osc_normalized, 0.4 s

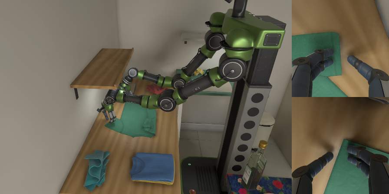R 691 -230 23, 0 0 -100, -91 -42 0, 28, tips 0 -23 146, 12 22 146, -12 22 147. L 757 33 23, 0 0 -100, 77 -64 0, 28, tips 0 23 145, 12 -22 146, -12 -22 147. Base. Camera 395 1179 891, 8 -86 -51, -100 -9 -1

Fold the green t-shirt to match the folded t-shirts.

[0.000, 0.001, -0.030, 0.000, 0.000, 0.000, 0.55, 0.000, 0.000, 0.000, 0.000, 0.000, 0.000, 0.000, 0.000, 0.000, -0.005, 0.001, -0.033, 0.000, 0.000, 0.000, 0.55, 0.000, 0.000, 0.000, 0.000, 0.000, 0.000, 0.000, 0.000, 0.000, 0.000, 0.000, 0.000]
